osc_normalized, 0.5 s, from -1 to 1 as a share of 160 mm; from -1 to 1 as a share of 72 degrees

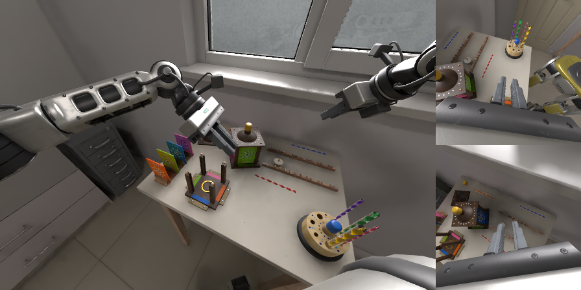R 389 -421 255, 57 -1 -82, -2 -100 0, 18. L 365 -118 221, -44 -59 -68, -79 62 -2, 12. Base. Camera 120 -21 472, 71 -18 -68, -25 -97 0

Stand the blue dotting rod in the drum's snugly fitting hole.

[-0.023, -0.243, -0.227, -0.031, -0.004, 0.086, 0.67, 0.008, 0.300, -0.003, 0.037, -0.135, -0.041, 0.77, 0.000, 0.000, 0.000]
